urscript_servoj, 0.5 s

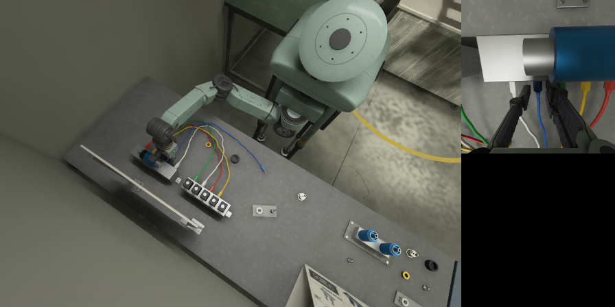R joints 81 105 -76 79 -78 101 3, 679 -364 58, 8 0 -100, -3 -100 0, 28. Torso joints 538. Base. Camera 835 -5 968, -34 -15 -93, -54 84 7
servoj([1.4134, 1.8246, -1.3249, 1.3755, -1.3674, 1.7697, 0.0499])
rq_move(197)
set_torso([0.538])
set_base([0.000, 0.000, 0.0000])

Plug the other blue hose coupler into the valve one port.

servoj([1.5071, 1.8773, -1.2400, 1.5543, -1.3512, 1.7614, 0.0843])
set_base([0.000, 0.000, 0.0001])
